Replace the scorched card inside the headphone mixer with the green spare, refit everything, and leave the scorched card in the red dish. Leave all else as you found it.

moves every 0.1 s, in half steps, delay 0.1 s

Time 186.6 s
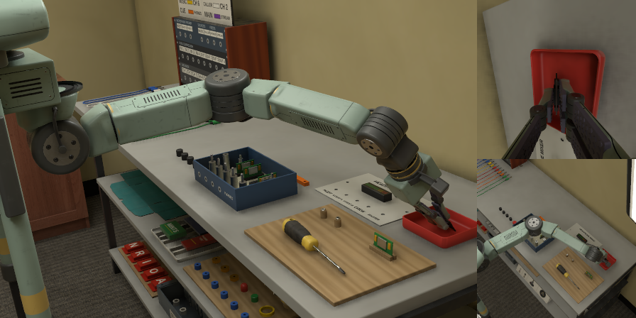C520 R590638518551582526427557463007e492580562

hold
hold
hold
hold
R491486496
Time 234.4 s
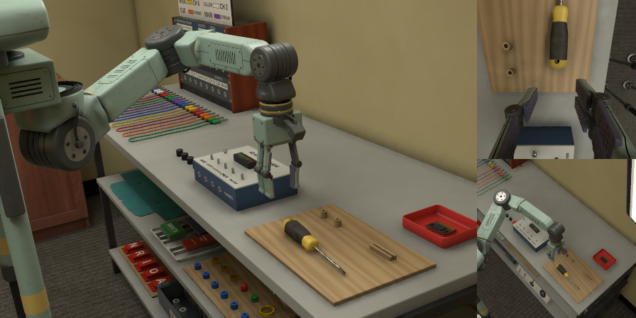C520 R517620527500600500411500455052e463561599

R525520424
R515528451
R508530480
R501520498
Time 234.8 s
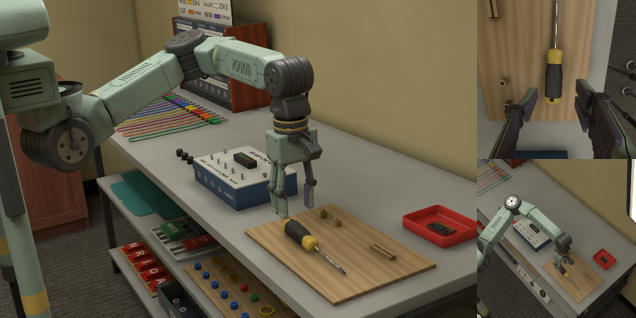C520 R521626516500600500411500455052e472563591

hold
hold
hold
R504518501500506500500
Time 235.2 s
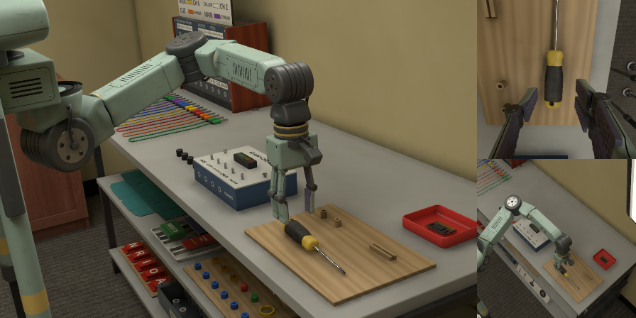C520 R521626516500600500411500455052e471564592

R509536502500508500500
R508546500
R504546499500502500500
R500540500
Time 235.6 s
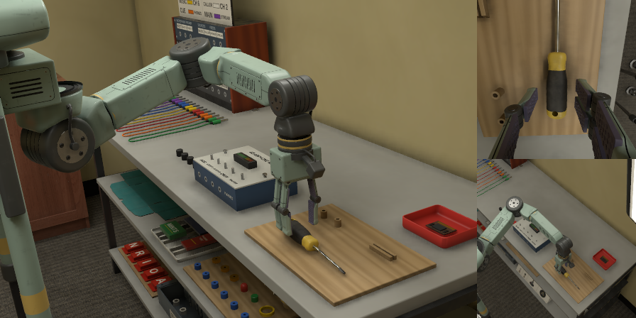C520 R522635516500600500409500459052e473568592

R500526500
R500514500
hold
hold
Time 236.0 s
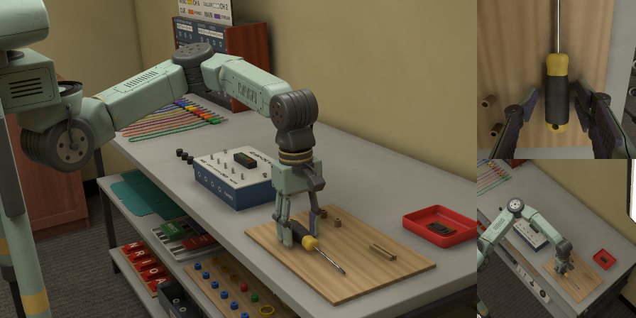C520 R522639516500600500409500459052e474570592

R500498500500500500467
hold
R500500500
hold
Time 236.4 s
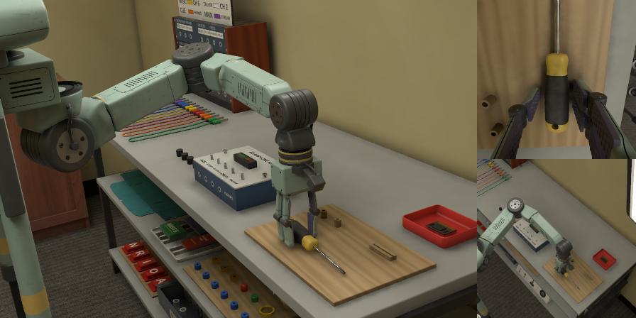C520 R522639516500600500409500459038e474570592

hold
hold
hold
hold
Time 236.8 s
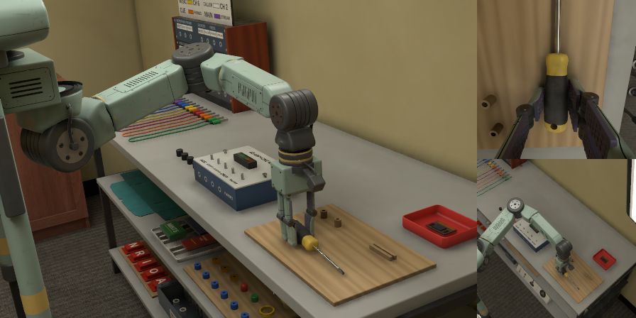C520 R522639516500600500409500459032e474570592

hold
hold
R500482502
R501460506502504500500
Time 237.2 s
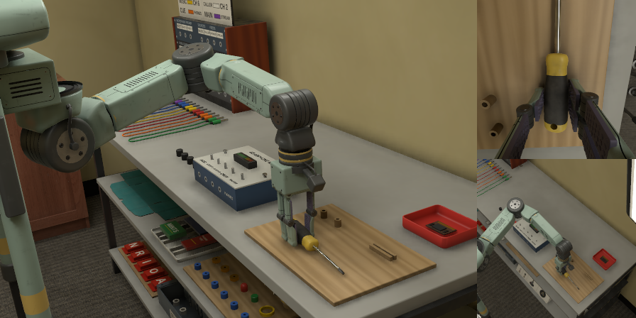C520 R522638516500600500409500459032e473569592

R506438523505512497500
R510426543511520495500
R518434568519530493500
R522448585527540492500
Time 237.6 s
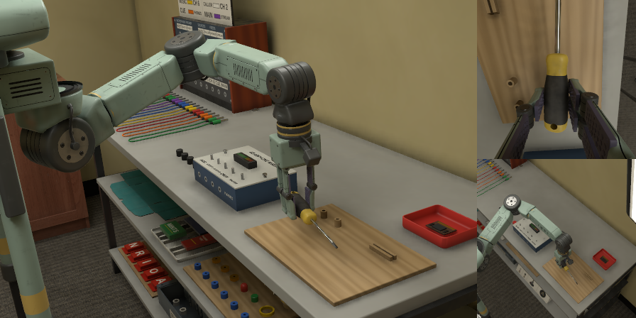C520 R524624525504600508404506473032e469561593

R525458597530544489500
R525460599530546489500
R528462600530546489500e458492532
R527462598530546489500e460510538
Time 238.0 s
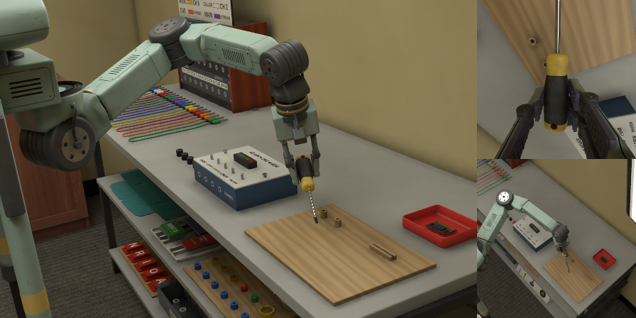C520 R529616544516596525401515505032e462556597

R527464598530546489500e450504541
R525462597530546489500
R525462597530548489500e438506541
R527462594528546489500e439526545
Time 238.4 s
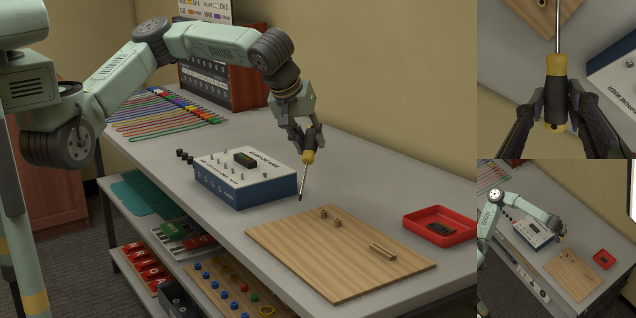C520 R534608565534586537411517542032e451556605

R527464596528546489500e432522543
R527462598530546489500e423512539
R525460599530548489500
R524466593528546489500
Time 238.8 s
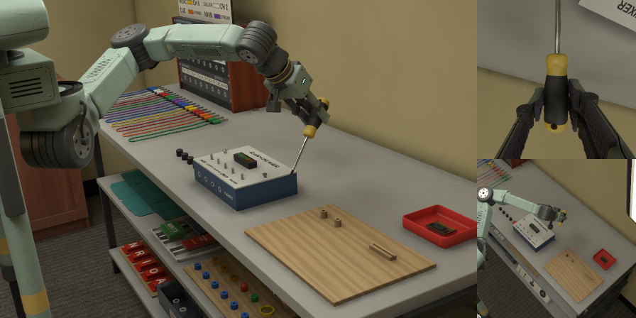C520 R541598589556573539436509576032e432561616

R523488579524538490500
R517512564520530491500
R508544533511518495500
R500564508
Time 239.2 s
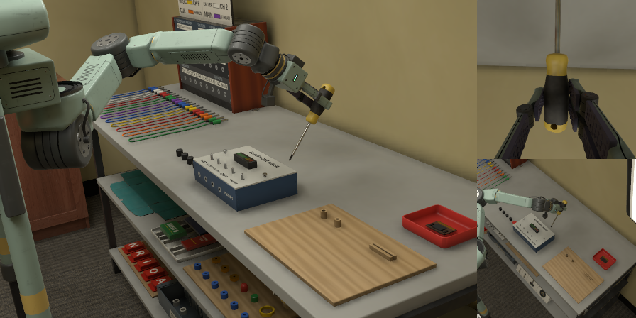C520 R544601603568564535454500589032e421567620

R492564494
R485552489
R483536490
R486522493
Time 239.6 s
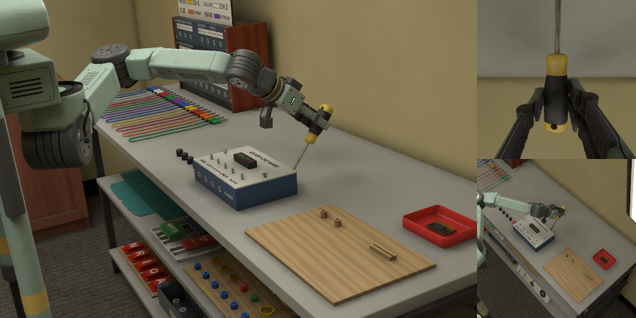C520 R542612601568564535455500589032e420572622

hold
R498504499
hold
hold
R491494498496500509500e503492497
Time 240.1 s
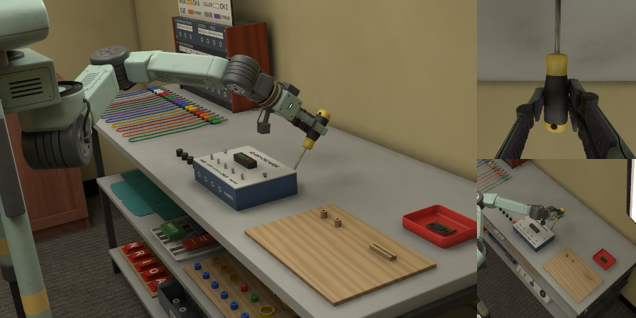C520 R541613601568564535455500589032e419572622

R484488494492500518500
R479484489488500526500
R476482485486500528500
R474484486484500528500
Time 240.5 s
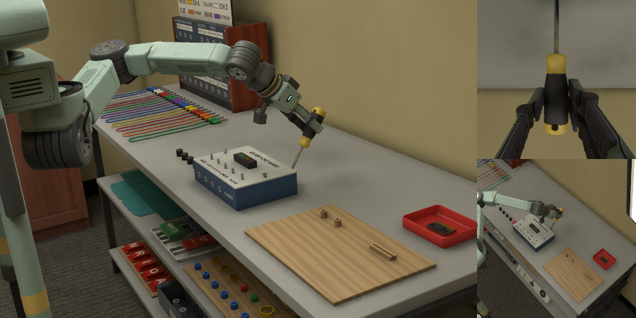C520 R537611599559575530455499589032e420569621

R476486487485500530500
R474488488485500532500
R474488486485500532500
R474490486485500530500
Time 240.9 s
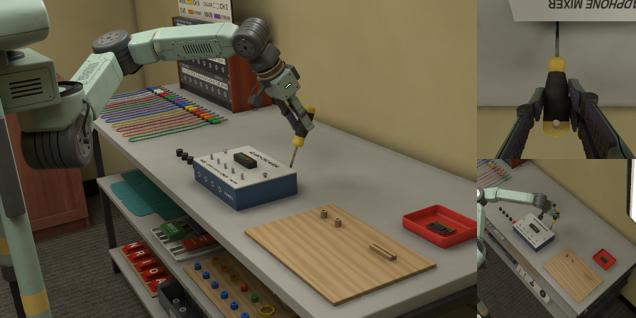C520 R532607596539590520455500589031e425562618

R474492486485500530500
R474496486486500528500
R472498488486500528500
R472500486485500530500
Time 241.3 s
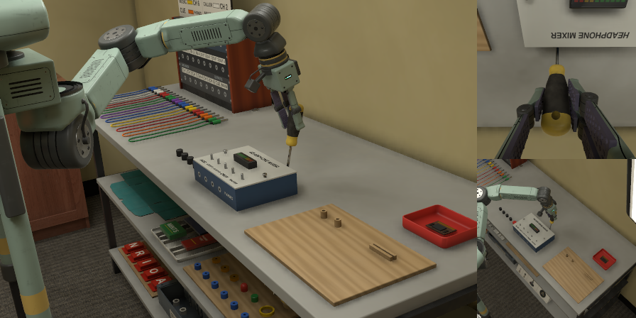C520 R527606593523597512455500589031e428560617

R474502488485500530500
R477504489488498528500
R481506490489498521500
R488506495493500514500
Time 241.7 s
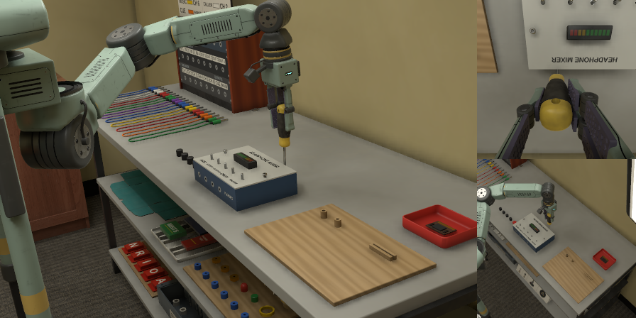C520 R521605591502600502455500589031e434560615

hold
hold
R505492503
R512478505
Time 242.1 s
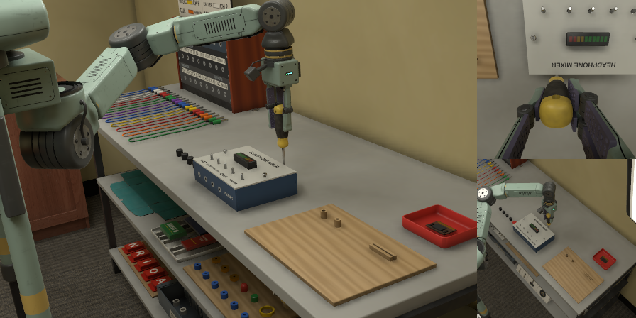C520 R521605590499600500455500589031e436560614

R512460505
R509444504
R505426503501498498500
R502416501501496498500
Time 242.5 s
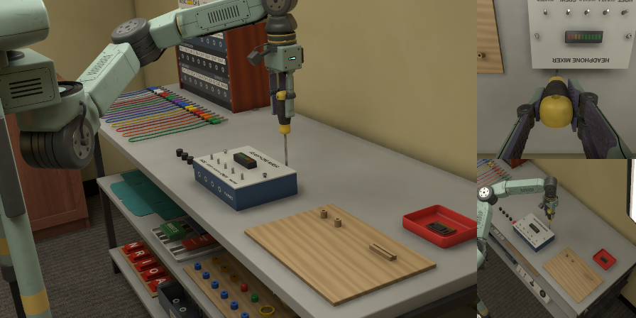C520 R523593591499600500455500589030e438555611

R498430499500484500500
R495450495500470500500
R493474496500452500500
R490488494500436500500
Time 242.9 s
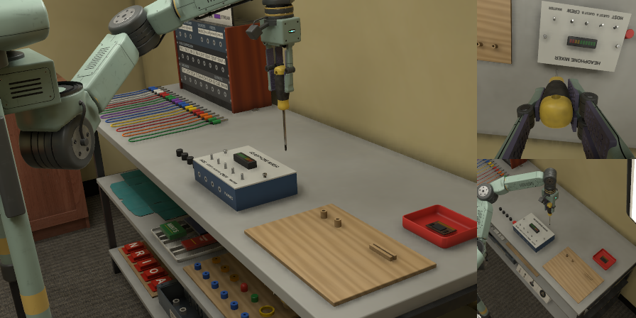C520 R522582591500600500436500577030e438548608

R488498493500420500500
R487500491500406500500e484492502
R486500491500398500500e487498505
R485502489500394500500e489504507
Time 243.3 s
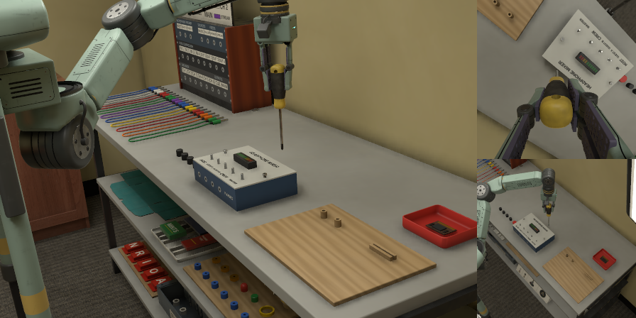C520 R519581589500600500402500521030e434546608

R485502489500392500500e486498503
R485500489500392502500e488500503
R483500490500390502500e491504506
R485500489500394500500e487502505
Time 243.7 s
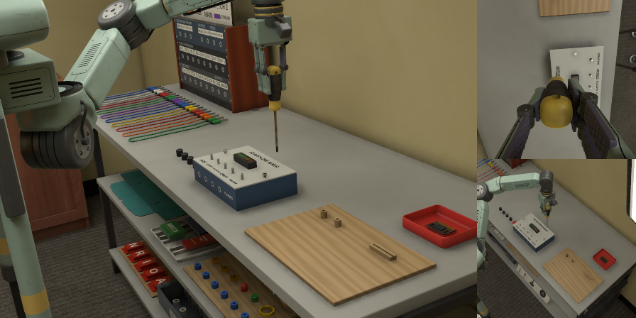C520 R516582586500600500417500444030e432546609

R485500489500392500500e486500503
R485500489500392500500e486496501
R483500490500392500500e489504507
R483500490498392500500e489502505
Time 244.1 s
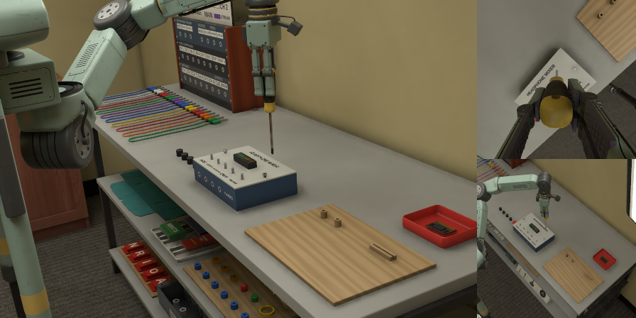C520 R513582584500600500473500404030e430545609

R485502489498394500500e490500502
R485500489500394502500e493502504
R485500489500394502500e490498502
R485502489500394500500e491502504
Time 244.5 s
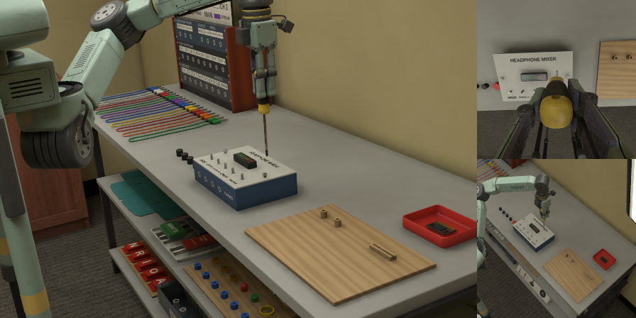C520 R509582582500600500551500414030e428546610

R486500491500400500500e488498501
R487500491500408500500e495502503
R490500492500422502500e494498501
R492500494500440502500e496500501
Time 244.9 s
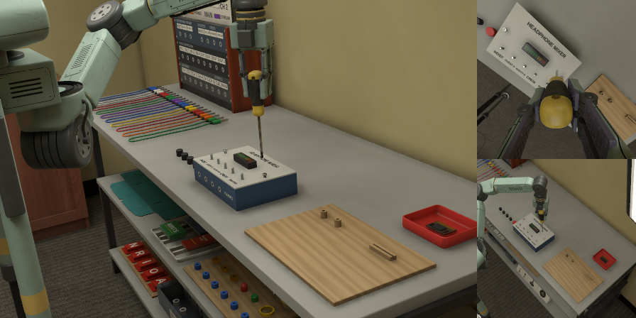C520 R506582580500600500595500468030e425546611

R493500496500456500500e501512506
R495500497500472500500
R498500499500486500500
hold
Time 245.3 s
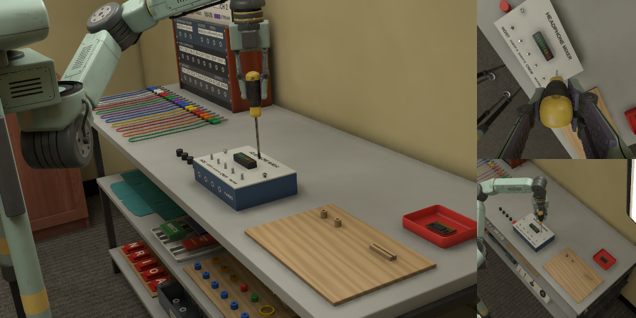C520 R505582579500600500600500498030e425546611

R500500500500500500500
hold
R501500498
R503506487
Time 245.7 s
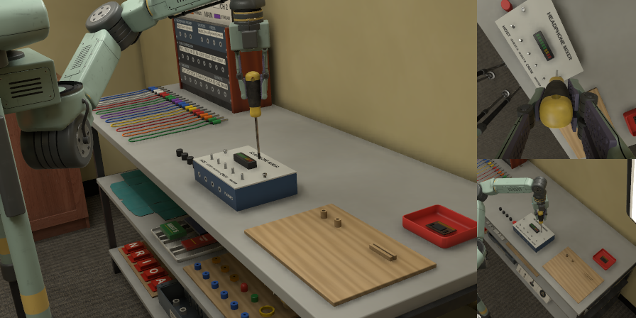C520 R505582579500600500600500498030e425546611

R507514476
R509520469
R511520469e520508499
R507518478
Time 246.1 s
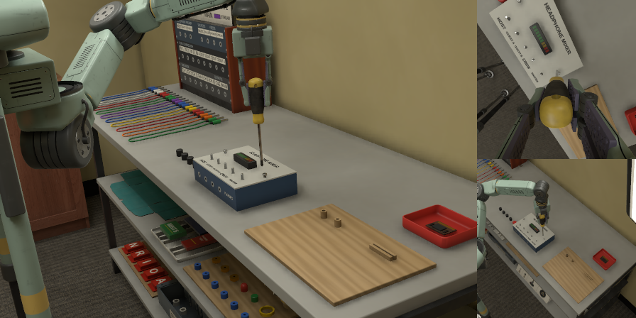C520 R507586573500600500600500498030e429547611

R504514489
R501512498
R500512500
R500508500
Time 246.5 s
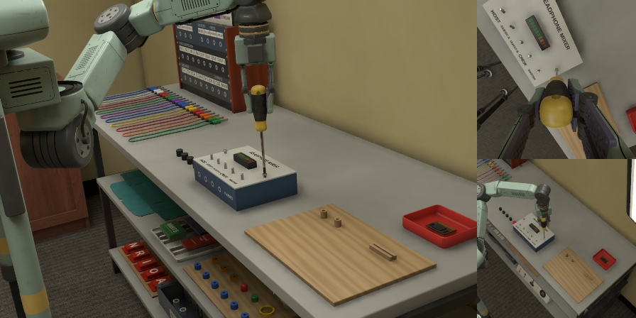C520 R508589571500600500600500498031e429548611

R500504500
hold
hold
R500504500500546500500
R500504502500592500500
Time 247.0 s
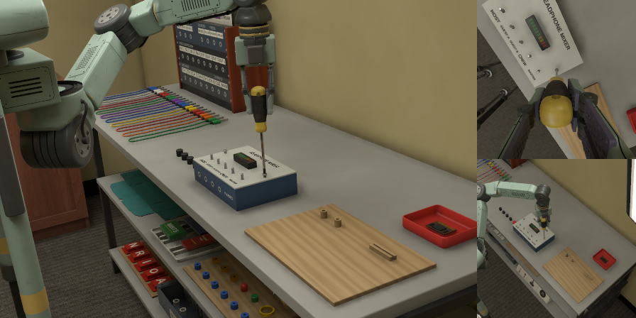C520 R508589571500600501599500485030e430550612

R500504502498610500500
R499504502498612500500
R499504502498614499500e506524507
R500504502498614500500e496502501
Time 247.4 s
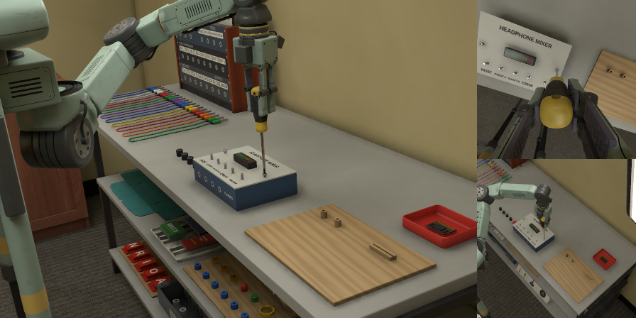C520 R508589572500600500557500418030e433557614

R500504500500614500500e500500500
R500504500500612500500e500504502
R500504502498612500500e503510503
R500504502498614500500e498500500
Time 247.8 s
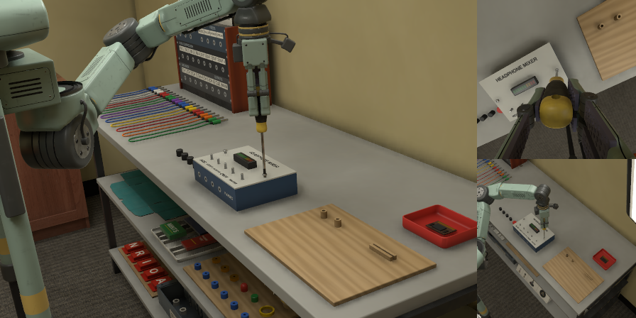C520 R508589572500600500487500401030e433557614

R502504500500612500500e502504501
R502504500500614500500e502500500
R502504500500614500500e502502500
R500504500500610500500e500500500
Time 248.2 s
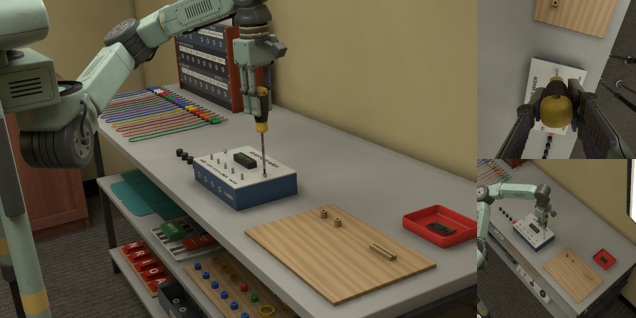C520 R508589572500600500413500451030e433557614

R502504500500614500500e504506501
R502504500500612500500e502502500
R502504500500612500500e498496499
R500504500500612500500e500500500
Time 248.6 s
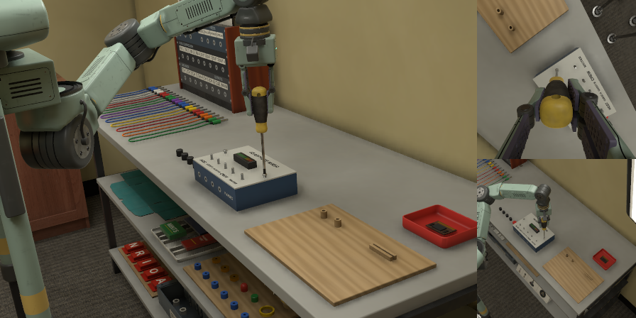C520 R508589572500600500403500522030e434557614

R500504500500612500500e500504502
R500504500500612500500e502504501
R500504500500614500500e498496499
R500504500500612500500e502506501
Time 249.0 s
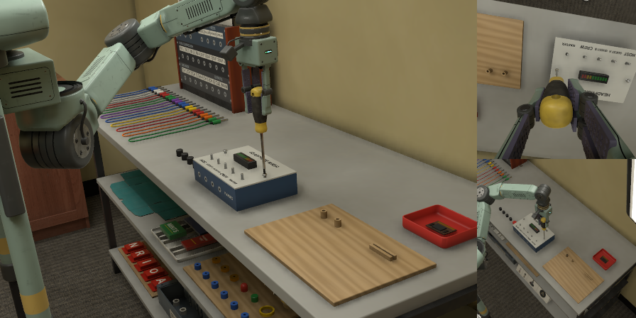C520 R508589571500600500460500591030e434557614

R500504500500614500500
R500504500500604500500e505510503
R500500500500560500500e493488497
R500496500500506500500
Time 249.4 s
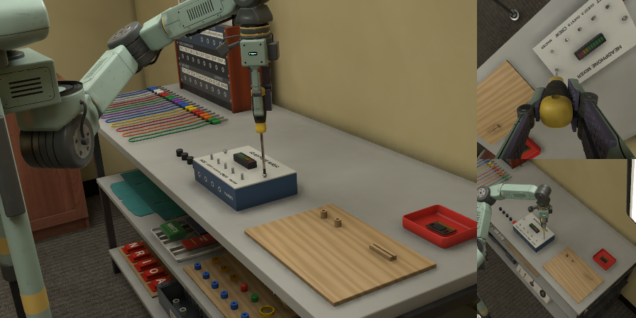C520 R508589571500600500524500597030e435559614

R500494500500450500500
R500496502500406500500
R500498502500388500500
R500498502500386500500
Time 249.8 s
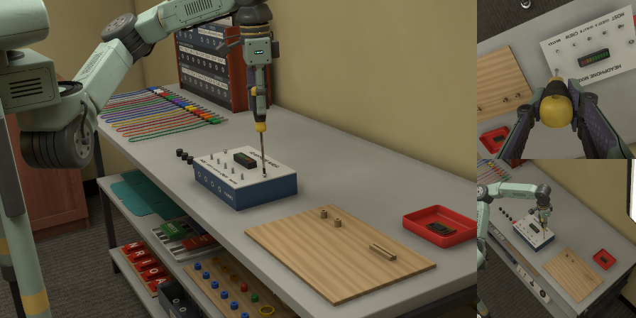C520 R508589571500600500479500598030e433554613

R500498502500386500500e487476491
R500498502500386500500e495492497
R500500500500384500500e500504502
R500500500500384500500e498500500
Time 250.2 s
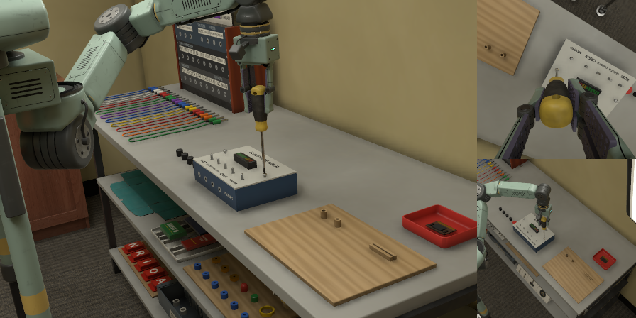C520 R508588572500600500413500549030e430548611

R498500500500386500500e498498500
R498500500500384500500e501506504
R498500500500386500500e498500500
R500500500500388500500e500498498
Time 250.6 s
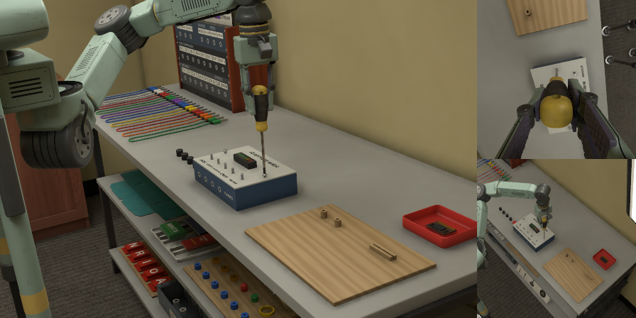C520 R508589572500600500411500455030e429548611

R498498500500386500500e500500500
R498500500500386500500e498496499
R498500500500384500500e500502502
R500500498500384500500e500498500
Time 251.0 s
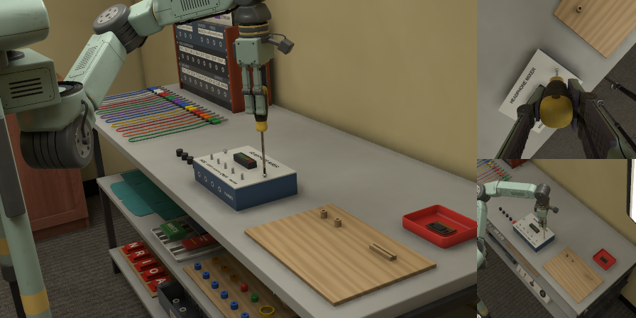C520 R508588572500600500474500403030e429548611

R500500498500384500500e500496498
R498500500500384502500e502506501
R500498500500386500500e500500500
R501500498500386500500e500496498
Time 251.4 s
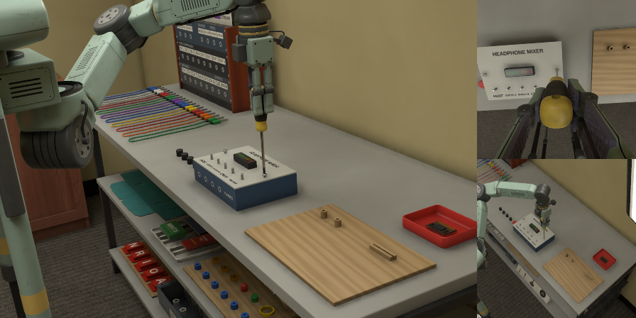C520 R507589572500600500548500412030e429548611

R500500498500386500500e498496499
R500500498500394500500e503508503
R500504500500432500500e506516507
R500508500500486500500
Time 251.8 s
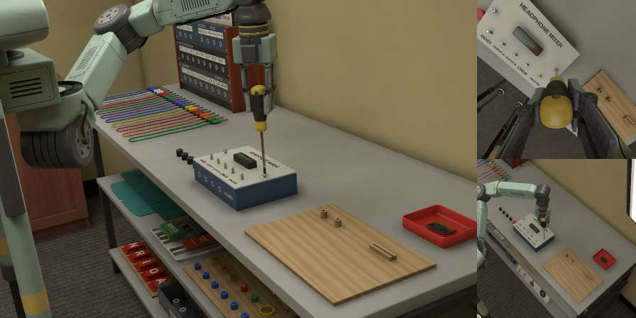C520 R508589571500600500597500475030e430549612

R500506500500544500500
R500504500500592500500e513528509
R500504502498614500500
R500504502498618500500
